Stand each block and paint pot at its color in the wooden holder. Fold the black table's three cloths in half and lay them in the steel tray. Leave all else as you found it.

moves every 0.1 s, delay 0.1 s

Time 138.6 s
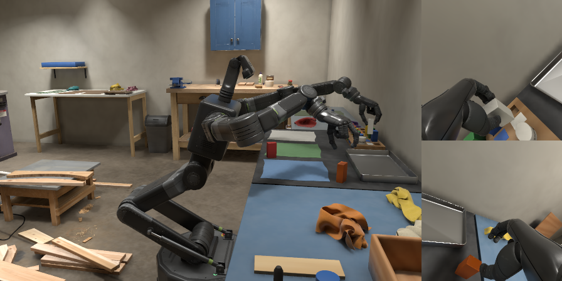C513 R617582557520597484575474439052t515513624i523581626m506580625r490540566l479539560e527562533 L689584666518598491410520538019t515472625i523437625m506438625r490457556l478459551e599557730

L512518490501488500500
L508523495501493500500
L505520499
L502511500e500505496
L499505501e500501498
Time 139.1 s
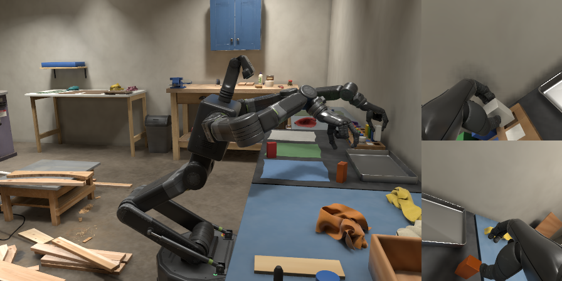C513 R617583557520597484575474439052t515513624i523581626m506580625r490540566l479539560e528562533 L695591661519598496404519521019t515472625i523437625m506438626r490457556l478459551e600560718

hold
hold
hold
hold
hold
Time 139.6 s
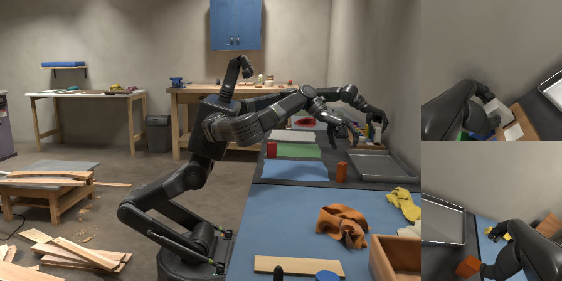C513 R617582557520597484575474439052t515513624i523581626m506580625r490540566l479539560e527562533 L695593661519598496404520522019t515472625i523437625m506438626r490457556l478459551e600560718

hold
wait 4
L499499502500499499500
L499501502500499498500
L499502502500499497500i499508497m499513493
L499503502
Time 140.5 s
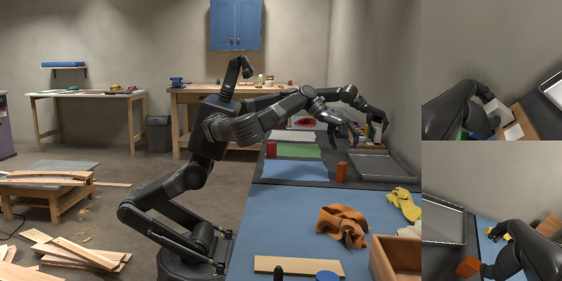C513 R617582557520597484575474439052t515513624i523581626m506580625r490540566l479539560e528562533 L695593661521598496405521521019t515472625i523437625m506438626r490457556l478459551e600560719

L499503502
L499504501
L499504501
L499504501
L499503501
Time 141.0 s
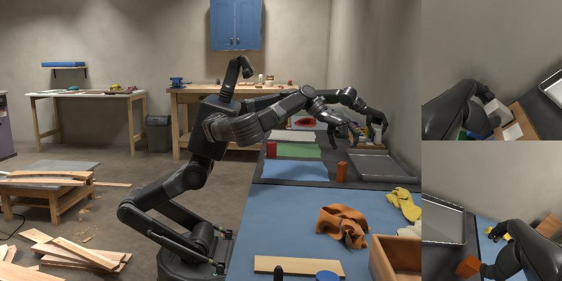C513 R617582557520597484575474439052t515513624i523581626m506580625r490540566l479539560e528562533 L695595661522597496405522521019t515472625i523438625m505439624r490457556l478459551e601561720

L499504501
L499505501
L499507501
L499499501m500511496
hold
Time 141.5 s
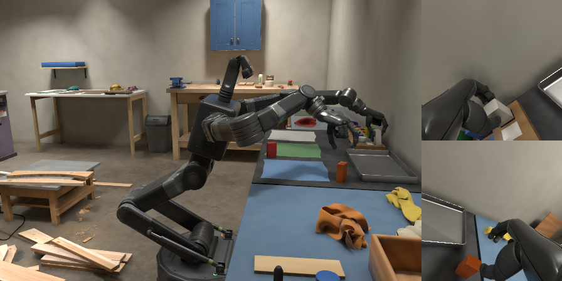C513 R617582557520597484575474439052t515513624i523581626m506580625r490540566l479539560e528562533 L695596661523597496405523520019t515473625i523438625m505439624r490457556l478459551e601561720

L500498501
hold
hold
hold
L498497501
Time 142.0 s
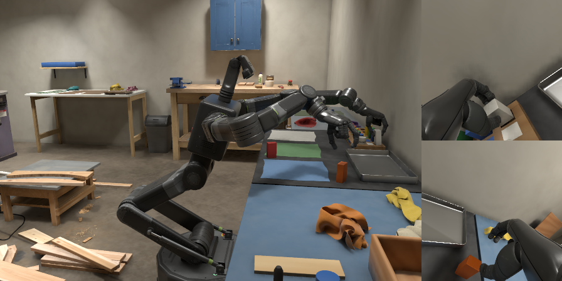C513 R617582557520597484575474439052t515513624i523581626m506580625r490540566l479539560e528562533 L695596661522597496405522521019t515472625i523438625m505439624r490457556l478459551e601561720

L498496501
L499495500501502504500
L501495499502503507500
L500496499501503507500
L499498500
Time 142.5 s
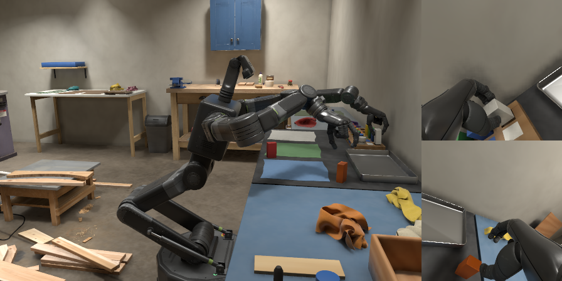C513 R617582557520597484575474439052t515513624i523581626m506580625r490540566l479539560e527562533 L695595661516599497404516523019t515472625i523438625m505439625r490457556l478459551e601561717

hold
hold
hold
Lt500477492i499507498
hold
L498499501501500499500
